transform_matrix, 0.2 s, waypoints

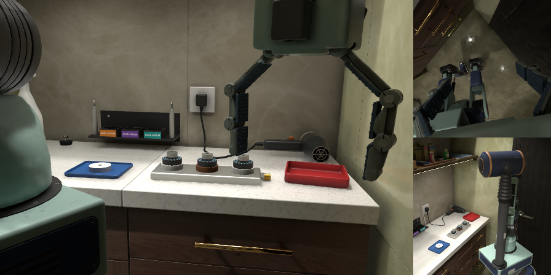R 257 -232 1010, 0 0 -100, -1 -100 0, 138. Base. Camera -93 -360 1107, 80 57 -19, 59 -81 2
matrix: 1.000 -0.013 0.000 0.257 -0.013 -1.000 0.001 -0.232 0.000 -0.001 -1.000 1.010; gripper: 0.138
base: 0.000 0.000 0.000

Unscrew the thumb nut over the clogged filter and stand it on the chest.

matrix: 0.996 -0.091 -0.009 0.266 -0.091 -0.996 0.002 -0.222 -0.009 -0.002 -1.000 1.017; gripper: 0.098
